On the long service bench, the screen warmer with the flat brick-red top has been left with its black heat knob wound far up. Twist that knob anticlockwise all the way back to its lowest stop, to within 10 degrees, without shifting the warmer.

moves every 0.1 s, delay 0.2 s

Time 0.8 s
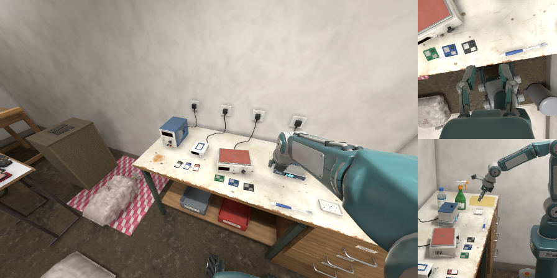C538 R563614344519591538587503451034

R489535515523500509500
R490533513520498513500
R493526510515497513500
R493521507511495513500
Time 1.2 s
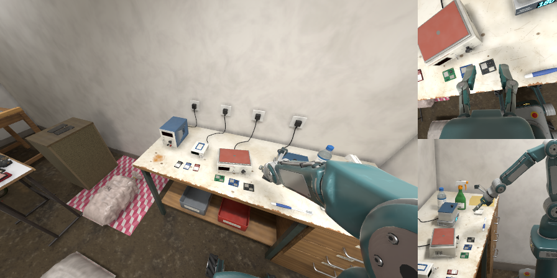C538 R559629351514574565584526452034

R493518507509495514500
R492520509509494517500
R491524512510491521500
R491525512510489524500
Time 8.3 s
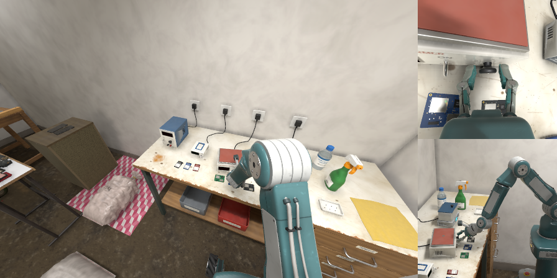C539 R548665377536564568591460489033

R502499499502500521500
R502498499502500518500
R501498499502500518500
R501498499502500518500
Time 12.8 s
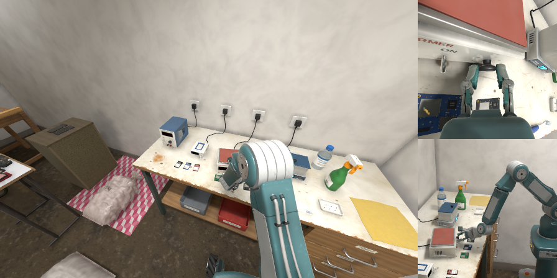C538 R545665377559550563571430490025

R498498502499499490500
R498498502500499494500
hold
hold
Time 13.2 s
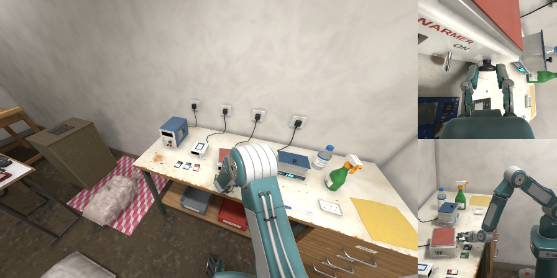C538 R545665377569538561553415493025

R499498501500499499510
R499498501500499499509
hold
hold
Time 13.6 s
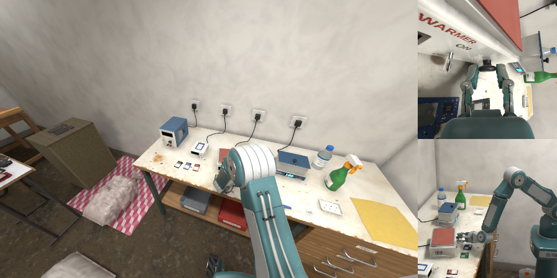C538 R545665378570536562551414493028

R501498498
R499497494
R496495488
R491490479
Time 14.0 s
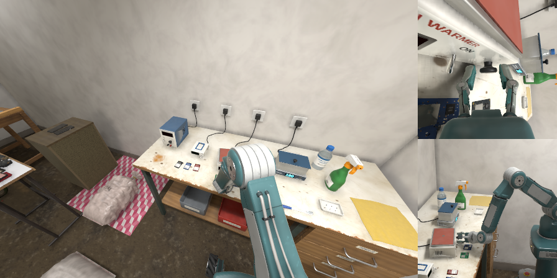C539 R548665376568536564550414495034

R487483473
R483475472
R482469474500501501536
R485468479
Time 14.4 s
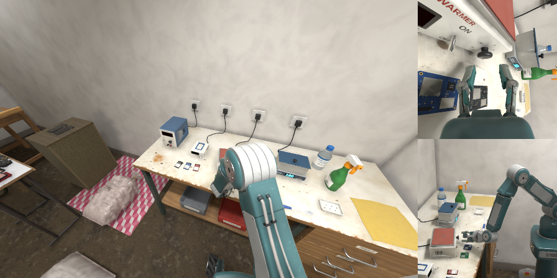C539 R544662369568536564550414495034

R489472485500500500500
R494483492
R499493496
hold
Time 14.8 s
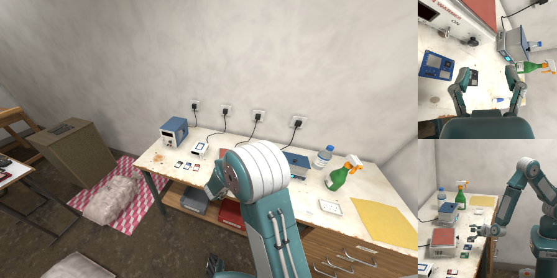C539 R537650360568536564551414495059

R501498499
hold
hold
hold
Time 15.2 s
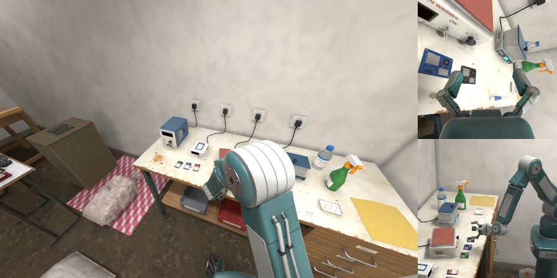C539 R537648359568536564551414495070

hold
hold
hold
hold
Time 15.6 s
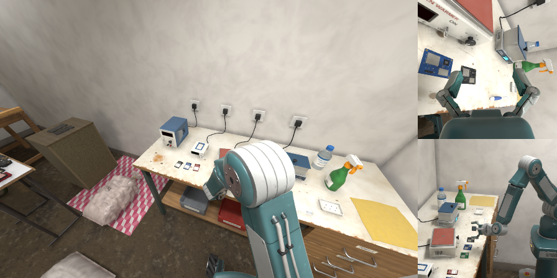C539 R537648359568536564551414495070

hold
hold
hold
hold
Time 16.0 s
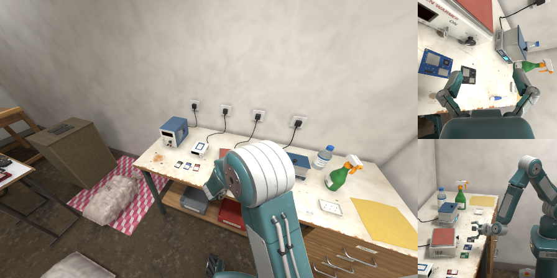C539 R537648359568536564551414495070

done
